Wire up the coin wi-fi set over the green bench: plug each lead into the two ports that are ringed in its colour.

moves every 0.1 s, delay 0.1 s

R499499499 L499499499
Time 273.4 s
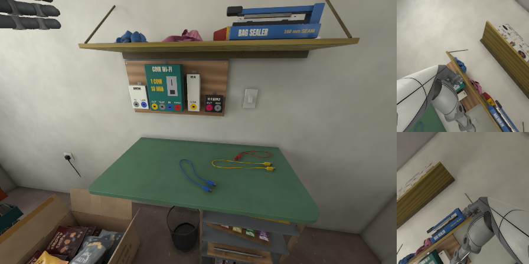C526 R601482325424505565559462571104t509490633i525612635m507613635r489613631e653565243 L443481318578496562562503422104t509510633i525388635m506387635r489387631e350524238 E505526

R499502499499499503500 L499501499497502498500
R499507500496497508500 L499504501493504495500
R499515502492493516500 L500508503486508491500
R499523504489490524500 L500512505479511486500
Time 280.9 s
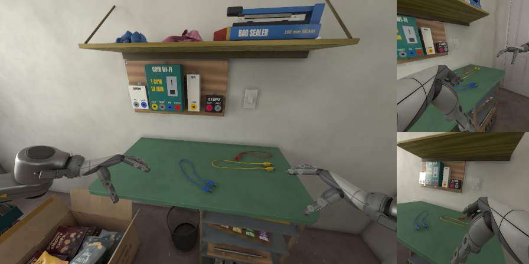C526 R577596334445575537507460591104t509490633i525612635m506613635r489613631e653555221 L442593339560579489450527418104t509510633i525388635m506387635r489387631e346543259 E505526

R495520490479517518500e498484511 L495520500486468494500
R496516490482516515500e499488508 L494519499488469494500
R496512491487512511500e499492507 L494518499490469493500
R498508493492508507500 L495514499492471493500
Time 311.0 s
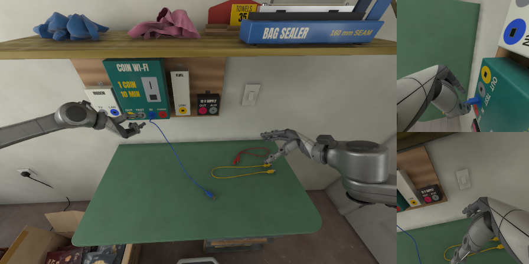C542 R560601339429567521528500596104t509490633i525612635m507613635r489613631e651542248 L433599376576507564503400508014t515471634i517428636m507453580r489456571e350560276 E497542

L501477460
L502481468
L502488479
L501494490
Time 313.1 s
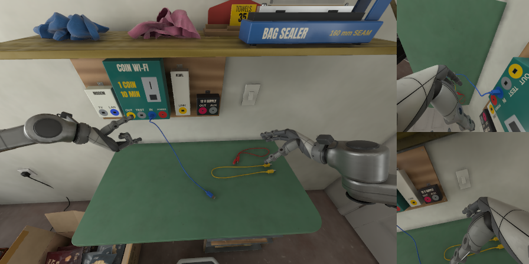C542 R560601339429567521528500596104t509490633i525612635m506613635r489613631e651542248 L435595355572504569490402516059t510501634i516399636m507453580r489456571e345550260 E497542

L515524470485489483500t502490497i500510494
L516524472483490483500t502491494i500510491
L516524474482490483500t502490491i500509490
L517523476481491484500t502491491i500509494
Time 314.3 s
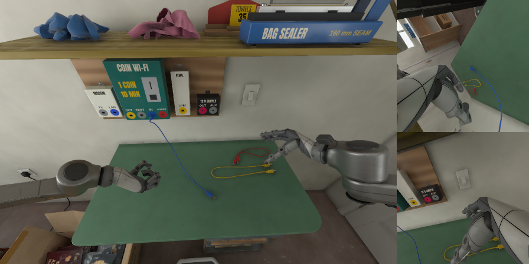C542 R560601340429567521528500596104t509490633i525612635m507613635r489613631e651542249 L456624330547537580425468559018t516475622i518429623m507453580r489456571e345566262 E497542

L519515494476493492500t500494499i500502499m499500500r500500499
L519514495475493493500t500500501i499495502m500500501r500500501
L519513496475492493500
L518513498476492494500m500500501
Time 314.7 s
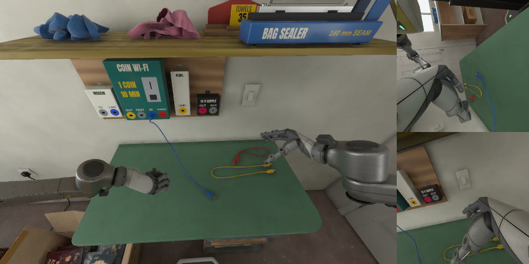C542 R560601340429567521528500596104t509490633i525612635m506613635r489613631e651542249 L464632327545559568417499556013t516470622i518429623m507453580r489456571e349570272 E497542

L518513499476492495500
L519512500476492495500
L518512502476492496500
L518511502475491497500
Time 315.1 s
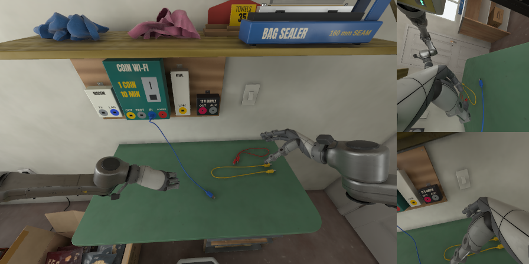C542 R560601340429567521528500596104t509490633i525612635m506613635r489613631e651542248 L472638326543577548412524541014t516471622i518428624m507453580r489456571e354573282 E497542

L518511503476490497500
L518511504476490497500
L517510504476489498500
L516510505477489499500
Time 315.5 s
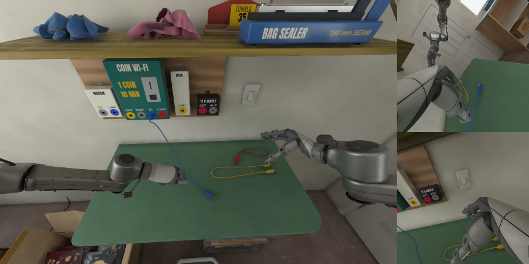C542 R560601339429567521528500596104t509490633i525612635m507613635r489613631e651542248 L480644327541588523409538516014t516471622i518428624m507453580r489456571e361576292 E497542

L517510505477488499500
L516510505477488499500
L516510505477487499500
L515510506478486500500
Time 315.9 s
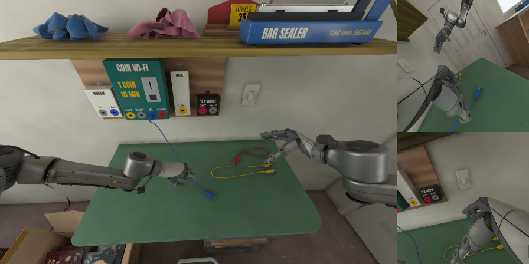C542 R560601339429567521528500596104t509490633i525612635m507613635r489613631e651542248 L487649329540592498409540486014t516471622i518428624m507453580r489456571e369577301 E497542

L515509506479486501500
L515509507479485501500
L514509506479485501500
L513509505479484502500
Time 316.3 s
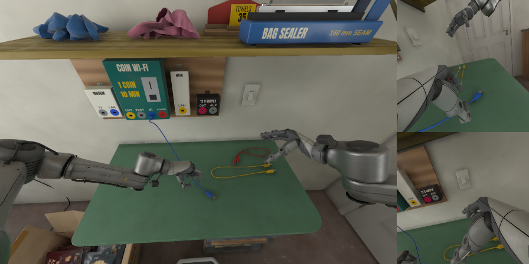C542 R559601339429567521528500596104t509490633i525612635m507613635r489613631e651542248 L494653331542588476415529455014t516471622i518428624m507453580r489456571e376580307 E497542

L513508505480484502500
L512508505482484502500
L511507504484485503500
L508505503488488503500
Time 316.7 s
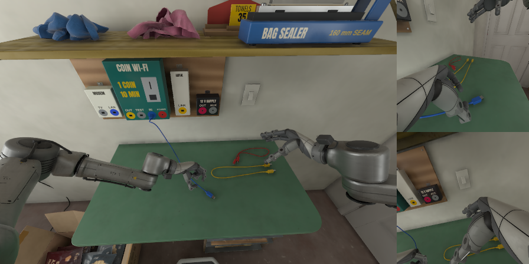C542 R559601339429567521528500596104t509490633i525612635m506613635r489613631e651542248 L500657333547580462428509431014t516471622i518428624m507453580r489456571e382582311 E497542

L505503501492492501500
L501501500496496500500
hold
hold
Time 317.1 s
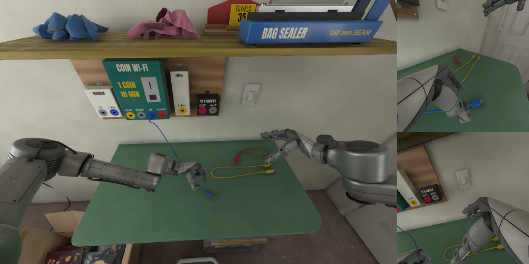C542 R559601339429567521528500596104t509490633i525612635m507613635r489613631e651542248 L502658333549576458435500424014t516471622i518428624m507453580r489456571e384584312 E497542

hold
L503502497
L506506494501499500500
L510511490
L513514487
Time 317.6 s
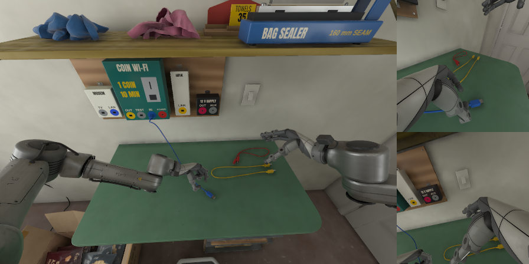C542 R559601339429567521528500596104t509490633i525612635m506613635r489613631e651542248 L503660333549576459436500423014t516471622i518428624m507453580r489456571e385586311 E497542

L513516488
L510518490501499501500
L506516493
L503512496
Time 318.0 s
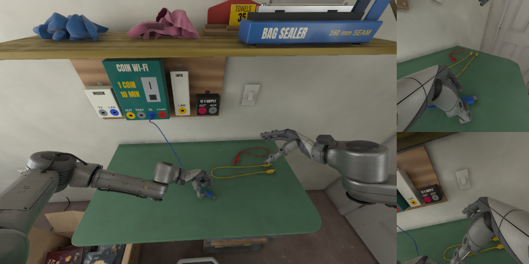C542 R559601339429567521528500596104t509490633i525612635m506613635r489613631e651542248 L509667328549577459436500423014t516471622i518428624m507453580r489456571e388596309 E497542

L500508498
L499504499
L499501499
hold
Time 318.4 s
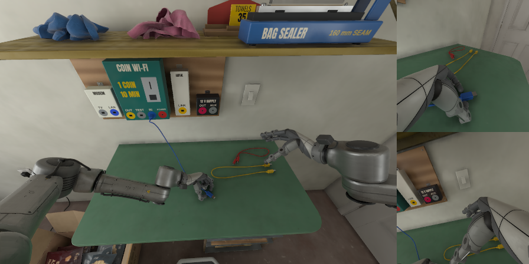C542 R559601339429567521528500596104t509490633i525612635m507613635r489613631e651542248 L510670328549577460437500423014t516471622i518428624m507453580r489456571e389600308 E497542

hold
hold
Lt500497501i500504500
Lt501496500i501505500
Lt501496500i501505500
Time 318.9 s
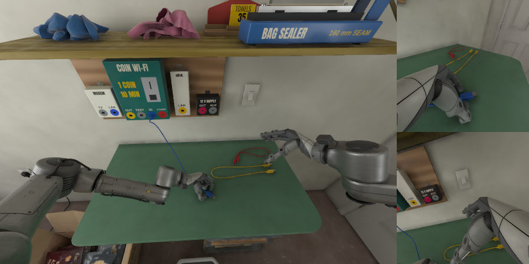C542 R559601339429567521528500596104t509490633i525612635m507613635r489613631e651542248 L509670328549577460437500423013t516470622i518429624m507453580r489456571e389600308 E497542

Lt501495500i501505500
Li500505500
Lt500496501i500505500
Lt500501500i500505500
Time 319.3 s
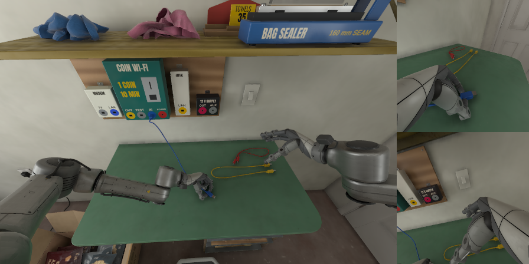C542 R559601339429567521528500596104t509490633i525612635m506613635r489613631e651542248 L509671328549577460437500423005t517465622i519435624m507453580r489456571e389600308 E497542

Lt500493498i501508496m500500499r500500499
Lt501484494i503516491m500500496r500500497
L499501499t502477491i504521487
Lt502478491m500500497r500500497
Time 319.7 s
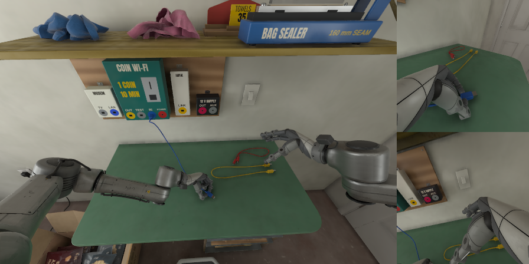C542 R559601339429567521528500596104t509490633i525612635m507613635r489613631e651542248 L509671327549577460437500423003t517464621i519438623m507453578r489456569e389600308 E497542

Lt502478492i504520489m500500497r500500497
Lt502478492m500500497r500500497
Lt502478492m500500497r500500497
Lt502478491m500500497r500499497
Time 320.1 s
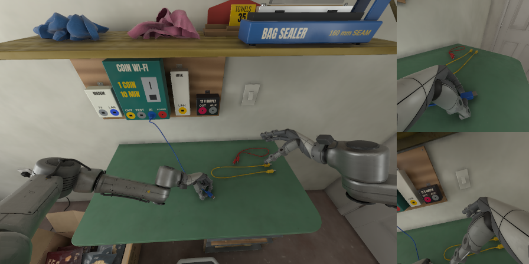C542 R559601339429567521528500596104t509490633i525612635m506613635r489613631e651542248 L509671328549577460437500423002t517464622i519438623m507453574r489456566e389600308 E497542

Lt502478491i504520488m500500497r500499497
Lt502478491m500500497r500499497
Lt502478491m500500497
L500498499t502478492m500499498r500499498
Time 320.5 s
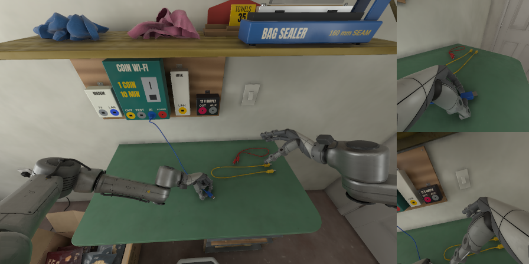C542 R559601339429567521528500596104t509490633i525612635m506613635r489613631e651542248 L509671328549577460437500423002t517464621i520438623m507453570r489455562e389600308 E497542

L500495499t502478492m500499498
L499490499t502480493i503518490r500498499
L499484499t501486495i502513493m500499499
L499484499t501490497i502509496
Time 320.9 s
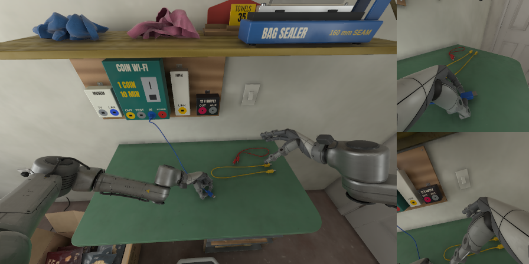C542 R559601339429567521528500596104t509490633i525612635m506613635r489613631e651542248 L509668327549577460437500423003t517464622i519438623m507452568r489453560e389599308 E497542

L499487499t501490497
L499492499t501490497
L499496499t501490497
hold
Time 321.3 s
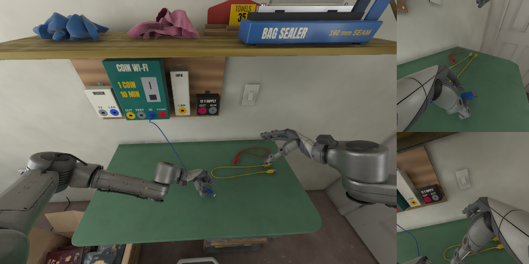C542 R559601339429567521528500596104t509490633i525612635m507613635r489613631e651542248 L509664327549577460437500423004t517464622i520437624m507451567r489453560e388595309 E497542

hold
hold
L496497499502497499500
L491495500504493498500
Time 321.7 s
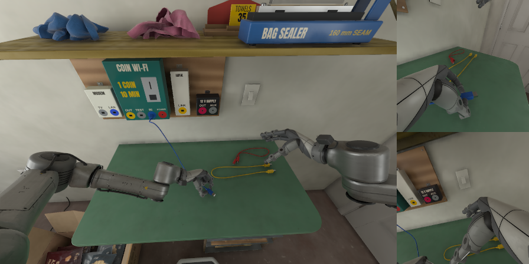C542 R559601339429567521528500596104t509490633i525612635m506613635r489613631e651542248 L509663328549577460437501422004t517464622i520437624m507451567r489453560e388595309 E497542

L483492501507488497500t502489496i501511494
L478490502510483497500
L474489502511479496500t502487495i502513493
L472487503512478495500t502484495i502515492
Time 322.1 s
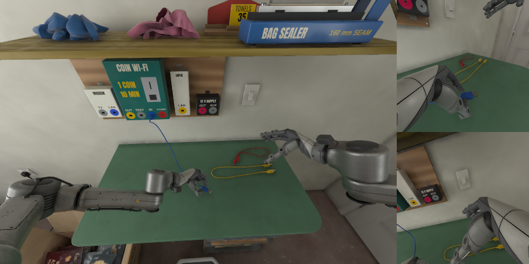C542 R559601339429567521528500596104t509490633i525612635m507613635r489613631e651542248 L503660329558579480454512412003t517464622i519438624m507451567r489453560e379607295 E497542

L471487503512477495500t502482494i502517491
L470487504512477494500t502480492i503519489
L469487504512477493500t503478491i503521487
L468487504512476492500t503479491e516536428
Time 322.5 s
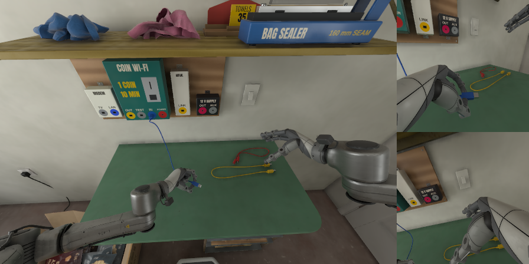C542 R560601340429567521528500596104t509490633i525612635m506613635r489613631e651542249 L491654333565575513485530406002t517463622i523438624m507451567r489453560e375624266 E497542

L467486504511476492500t503479491e523533430
L467485504511477491500t503479491i504520488e530530433
L466485505510477490500e537527437
L465485505509477489500e543523442
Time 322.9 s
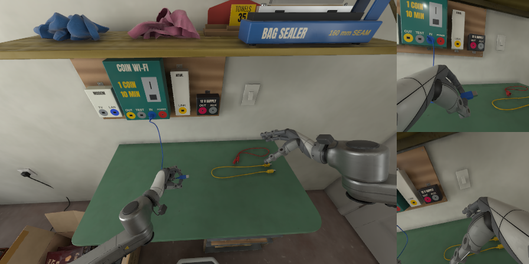C542 R560600340429567521528500596104t509490633i525612635m506613635r489613631e651542249 L477647337564562546521543412003t517464622i519438623m507451567r489453560e383637238 E497542

L464484506509477489500e548520449
L462483507509477488500e549517458
L460481508507477487500
L459480509506477487500
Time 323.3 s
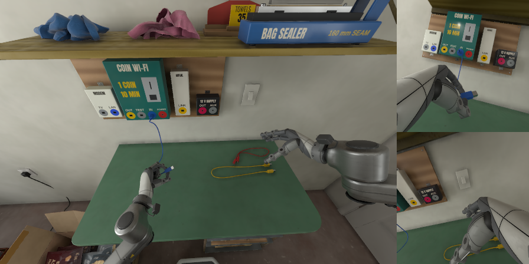C542 R560601340429567521528500596104t509490633i525612635m507613635r489613631e651542249 L460640341553546571554546430003t517464622i519438623m507451567r489453560e400645217 E497542

L457478510505478486500e539510492
L456477512504478485500e533509503
L454475514502478484500e528509514
L453473515499479484500e524510525
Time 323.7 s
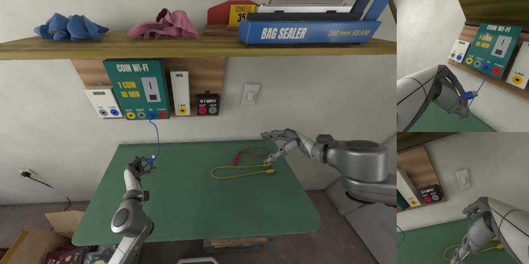C542 R560601340429567521528500596104t509490633i525612635m507613635r489613631e651542249 L441630346536532588581535454003t517464622i519438623m507451567r489453560e415649212 E497542

L452472517496479484500e505507541
L453471519493480485500e496505554
L454470521489481486500e501503567
L456471522485483487500e499497579
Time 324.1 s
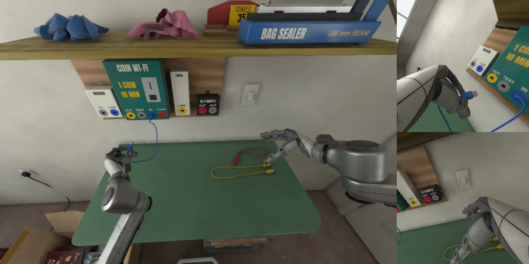C542 R560601340429567521528500596104t509490633i525612635m506613635r489613631e651542249 L420618354517533593597513478003t517464622i519438623m507451567r489453560e418652227 E497542

L461471524482485490500e496489589
L465472526479487492500e497479593
L469474527477488495500e497470592
L474476527476490498500e503464585
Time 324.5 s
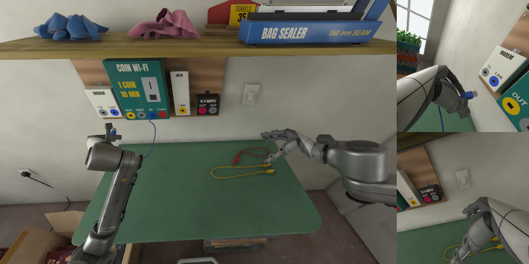C542 R560601340429567521528500596104t509490633i525612635m507613635r489613631e651542249 L404608364505555583600496497003t517464622i519438623m507451567r489453560e416648261 E497542

L480480527478492499500e509465572
L486485527482495500500e512468556
L491493526488497501500e508476538
L494499524493498501500
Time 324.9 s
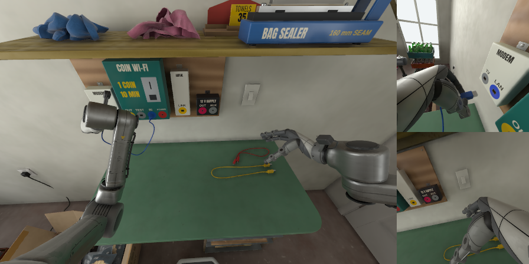C542 R559601339429567521528500596104t509490633i525612635m507613635r489613631e651542248 L395602375498577564600496508003t517464622i519438623m507451567r489453560e419634290 E497542

L496501518
L498501512
L499501505500500500500t503481492i504518489
Lt502486495i502513493
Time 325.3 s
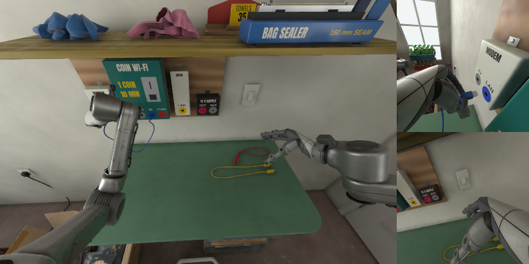C542 R559600339429567521528500596104t509490633i525612635m507613635r489613631e651542248 L394603382496579561599497510003t517464622i519438623m507451567r489453560e420629297 E497542

Lt502490497i502509496
hold
hold
hold
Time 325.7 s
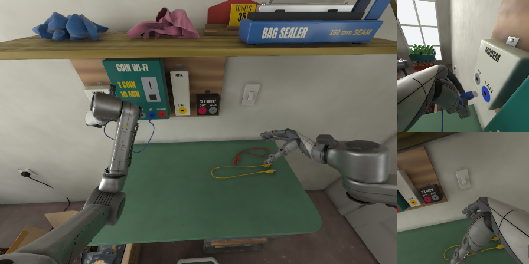C542 R559601339429567521528500596104t509490633i525612635m506613635r489613631e651542248 L394603382496580560599497510003t517464622i519437624m507451567r489453560e420629297 E497542

hold
hold
L498500499
hold
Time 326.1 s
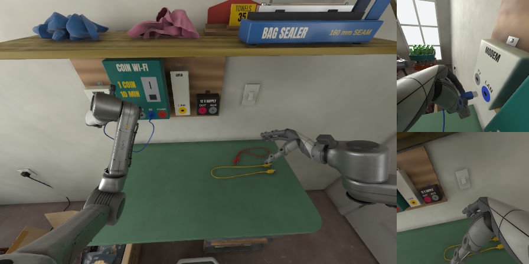C542 R559601339429567521528500596104t509490633i525612635m506613635r489613631e651542248 L394603382496580561599497510003t517464622i519437624m507451567r489453560e420629297 E497542

L499499499
hold
L500499501
L500499503
L500499504501501501500
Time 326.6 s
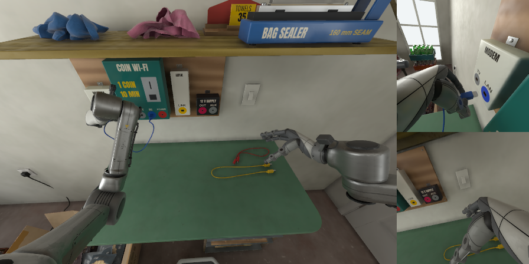C542 R559601339429567521528500596104t509490633i525612635m506613635r489613631e651542248 L394603383496580560599497510003t517464622i519437624m507451567r489453560e420629297 E497542

L500499504
L500500504
L501499504
L501499504500500501500
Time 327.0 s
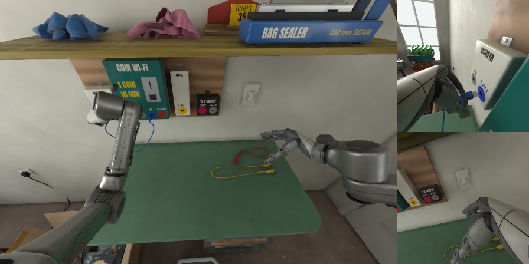C542 R559601339429567521528500596104t509490633i525612635m506613635r489613631e651542248 L395603385496579561600498509003t517464622i519437624m507451567r489453560e420628298 E497542

L500499504
L499499504
L498499504
L498499504
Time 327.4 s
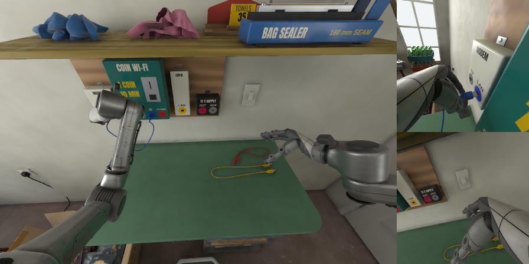C542 R559601339429567521528500596104t509490633i525612635m507613635r489613631e651542248 L395603387495579561600499509003t517464622i519437624m507451567r489453560e420627299 E497542

L498499504
L499499505
L499499506t503488496i502513493
L499500507t503486495i502515492
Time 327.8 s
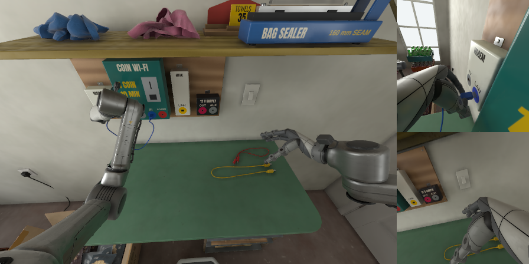C542 R559600339429567521528500596104t509490633i525612635m506613635r489613631e651542249 L395603390495579561600499509003t517464622i519437624m507451567r489453560e420626301 E497542

L499501507t503484494i503516491
L499500499t504481493i504518490
Li503519490
Li502519489
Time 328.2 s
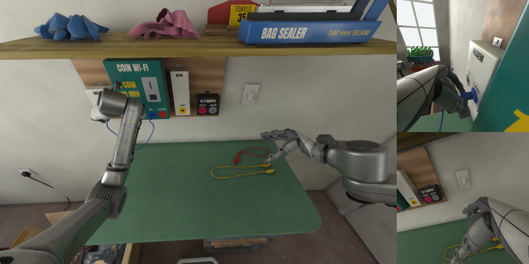C542 R560600340429567521528500596104t509490633i525612635m507613635r489613631e651542249 L395603390495579561600499509003t517464622i519438623m507451567r489453560e421626301 E497542

Li504518490
hold
hold
Lt504479491i504520488
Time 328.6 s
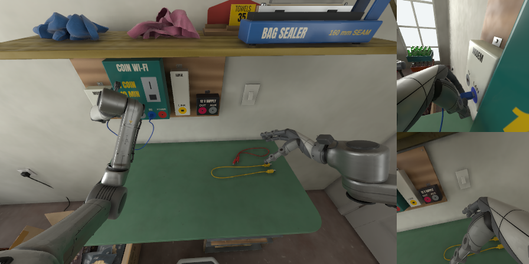C542 R559600339429567521528500596104t509490633i525612635m506613635r489613631e651542248 L395603390495579561600499509003t517464622i519438623m507451567r489453560e421626301 E497542

L500500500
L500500501
L500500503
L499500504
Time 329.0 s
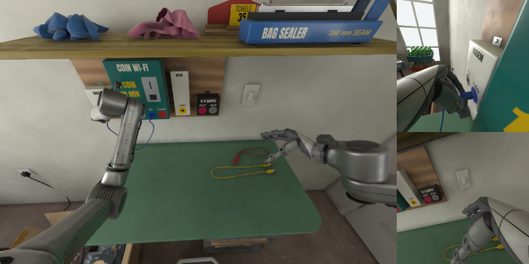C542 R559600339429567521528500596104t509490633i525612635m506613635r489613631e651542249 L395603390495579561600499509003t517463622i520437623m507451567r489453560e421626301 E497542

L499500506
L499500507
L500500508
L500501509
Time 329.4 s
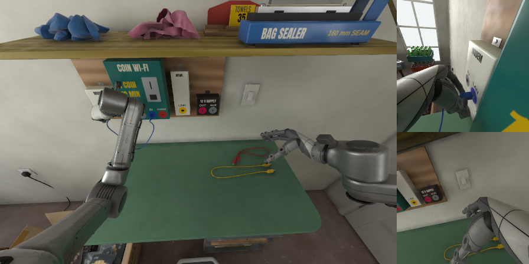C542 R560600340429567521528500596104t509490633i525612635m506613635r489613631e651542249 L395603392495579561600499510003t517464621i520437623m507451567r489453560e421625302 E497542

L500501509t502479492
L499501508t502479492
Lt502479492
L499500506t502479492
